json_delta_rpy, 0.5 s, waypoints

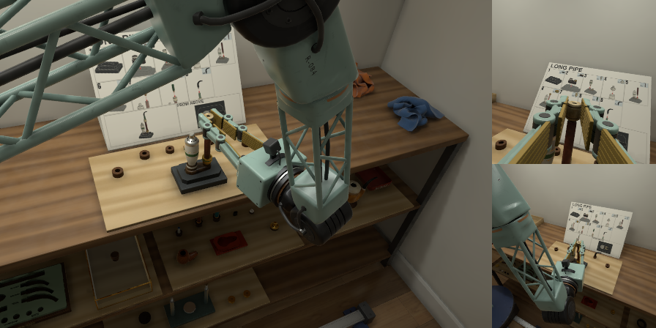R 740 344 195, -25 97 0, 97 25 0, 22. Camera 453 -324 732, 37 64 -67, 90 -43 9

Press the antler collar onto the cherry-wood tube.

{"arm": {"position": {"x": -0.1, "y": -0.1, "z": -11.8}, "rotation": {"roll": -0.1, "pitch": 0.0, "yaw": 0.0}, "grip": 0.00}}
